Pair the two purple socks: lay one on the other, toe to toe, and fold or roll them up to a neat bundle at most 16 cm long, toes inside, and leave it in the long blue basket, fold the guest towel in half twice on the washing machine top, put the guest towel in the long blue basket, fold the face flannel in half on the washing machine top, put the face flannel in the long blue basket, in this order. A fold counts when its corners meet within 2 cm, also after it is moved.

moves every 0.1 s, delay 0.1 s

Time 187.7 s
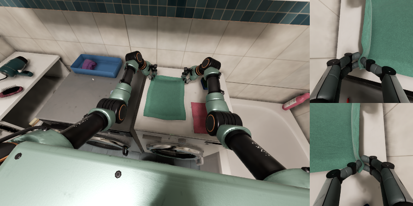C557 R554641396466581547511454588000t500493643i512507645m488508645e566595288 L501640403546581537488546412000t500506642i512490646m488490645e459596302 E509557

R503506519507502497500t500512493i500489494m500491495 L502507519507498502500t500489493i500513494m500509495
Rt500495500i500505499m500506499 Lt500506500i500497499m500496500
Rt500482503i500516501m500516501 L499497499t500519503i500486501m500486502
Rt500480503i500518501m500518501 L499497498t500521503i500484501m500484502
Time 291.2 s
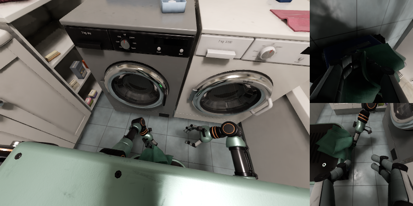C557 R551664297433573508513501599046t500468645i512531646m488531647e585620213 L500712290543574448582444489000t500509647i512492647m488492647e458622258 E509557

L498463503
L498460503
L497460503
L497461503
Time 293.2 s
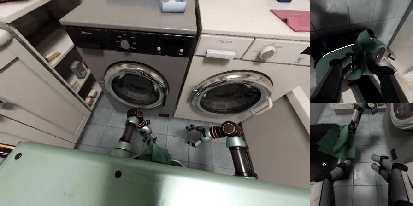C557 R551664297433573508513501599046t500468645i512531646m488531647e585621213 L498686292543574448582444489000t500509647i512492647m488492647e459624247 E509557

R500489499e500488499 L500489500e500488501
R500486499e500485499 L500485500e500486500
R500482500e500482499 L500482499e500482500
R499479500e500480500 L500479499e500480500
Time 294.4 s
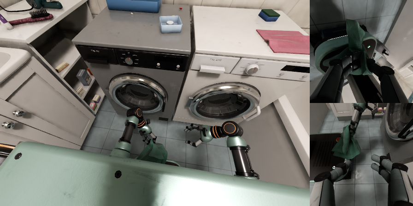C557 R551663297433573509513500599046t500468645i512531646m488531647e585621213 L498684292543574448582444489000t500509647i512492647m488492647e459625246 E509557

R500479500e501479499 L500479499e500479500
R500479500e500479500 L500478500e500479500
R499480500e500480500 L500479500e500480501
R499479500e500479499 L499479500e500479500
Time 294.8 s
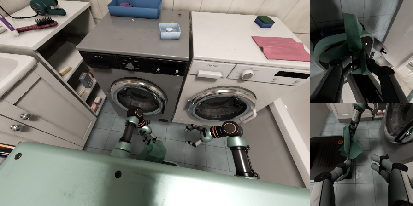C557 R551663297433573509513501599046t500468645i512531646m488531647e585621213 L498684292543574448582444489000t500509647i512492647m488492647e459624246 E509557

R500478500e501478499 L499478499e500479500
R500478499e501479499 L499479499e500479500
R500478499e500479499 L500479500e500479500
R499479499e500479499 L500479500e500479501
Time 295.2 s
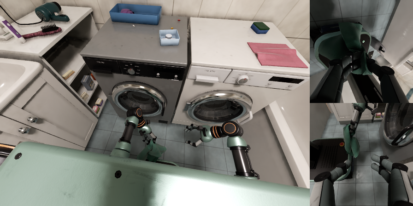C557 R551662297433573509513500599046t500468645i512531646m488531647e585621213 L498684292543574448582444489000t500509647i512492647m488492647e459625246 E509557

R499480500e500479500 L500479500e500479500
R499478500e500479500 L500478499e500479500
R500478500e501479500 L500478499e500479500
R500479499e501479499 L499479500e500479500
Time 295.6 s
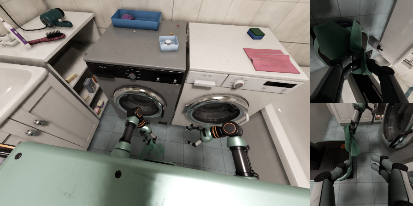C557 R551663297433573509513500599046t500468645i512531646m488531647e585621213 L498684292543574448582444489000t500509647i512492647m488492647e459625246 E509557

R500478499e501479499 L499478500e500479500
R499478500e500479499 L500478500e500479500
R499479500e500479500 L500479499e500479500
R499479499e500479499 L500479499e500479500
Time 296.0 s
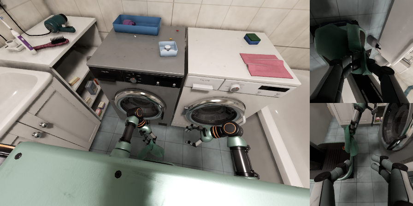C557 R551663297433573509513500599046t500468645i512531646m488531647e585621213 L498684292543574448582444489000t500509647i512492647m488492647e459625246 E509557

R500477499e501478499 L499477500e500479500
R500478500e501479500 L499479500e500479500
R500479500e500479500 L499479499e500480500
R499479500e500479499 L500479499e500479500
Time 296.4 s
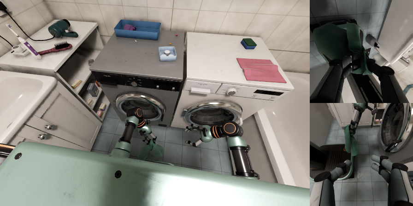C557 R551663297433573509513500599046t500468645i512531646m488531647e585621213 L498684292543574448582444489000t500509647i512492647m488492647e459625247 E509557

R499478499e500479499 L500478499e501479500
R499479499e500479499 L500478500e500479501
R500479499e500479499 L499478500e500479501
R500478500e501479499 L499478500e500479500
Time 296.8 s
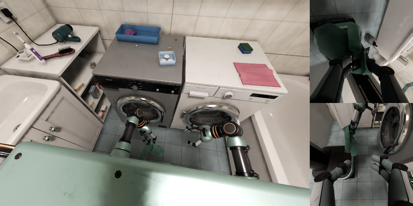C557 R551663297433573509513500599046t500468645i512531646m488531647e585621213 L498684292543574448582444489000t500509647i512492647m488492647e459625246 E509557

R499478500e501479500 L500478499e500479500
R499478499e500479499 L500478499e501479500
R499479499e500479499 L499479499e500479500
R500479499e500478500 L499480500e500478501
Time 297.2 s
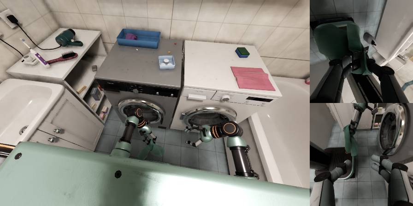C557 R551663297433573509513500599046t500468645i512531646m488531647e585621213 L498684292543574448582444489000t500509647i512492647m488492647e459625246 E509557

R500483500e499479500 L500484500e499479502
R499487500e498483500 L500487500e500483502
R499490500e499489500 L499490499e500488500
R499493499e501494499 L499493499e500494500
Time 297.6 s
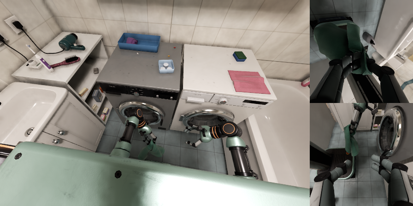C557 R551664297433573509513500599046t500468645i512531646m488531647e585621213 L499686293543574448582444489000t500509647i512492647m488492647e459624247 E509557

hold
hold
hold
hold
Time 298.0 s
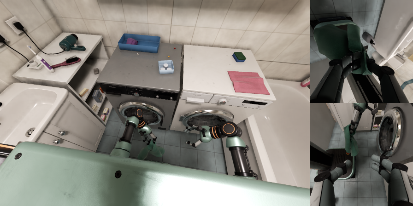C557 R551664297433573509513500599046t500468645i512531646m488531647e585620213 L498686292543574448582444489000t500509647i512492647m488492647e459623247 E509557

hold
hold
hold
hold
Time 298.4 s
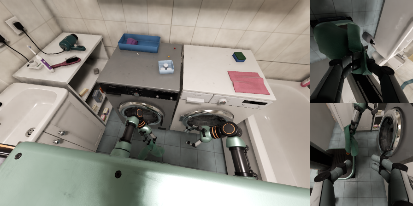C557 R551664297433573509513500599046t500468645i512531646m488531647e585620213 L498686292543574448582444489000t500509647i512492647m488492647e459623247 E509557

hold
hold
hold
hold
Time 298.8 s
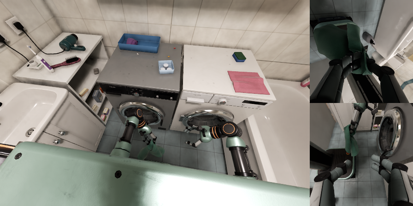C557 R551664297433573509513500599046t500468645i512531646m488531647e585620213 L498686292543574448582444489000t500509647i512492647m488492647e459623247 E509557

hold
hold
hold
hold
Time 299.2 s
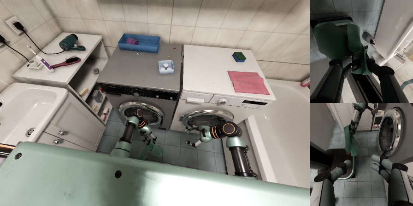C557 R551664297433573509513500599046t500468645i512531646m488531647e585620213 L498686292543574448582444489000t500509647i512492647m488492647e459623247 E509557

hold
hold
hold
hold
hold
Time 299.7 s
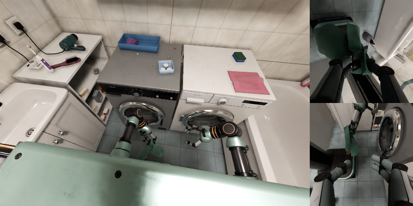C557 R551664297433573509513500599046t500468645i512531646m488531647e585620213 L498686292543574448582444489000t500509647i512492647m488492647e459623247 E509557

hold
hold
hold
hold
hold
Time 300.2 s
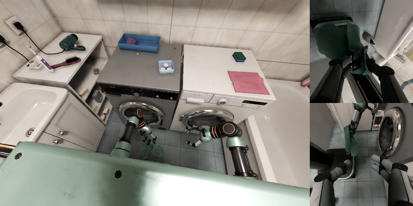C557 R551664297433573509513500599046t500468645i512531646m488531647e585620213 L498686292543574448582444489000t500509647i512492647m488492647e459623247 E509557

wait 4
R507496504502500501500 L494490505506504497500
R514492508503501501500 L489481511513508493500
R518490510503501501500 L488477513515510491500
R517490509503500501500 L488477513515510491500
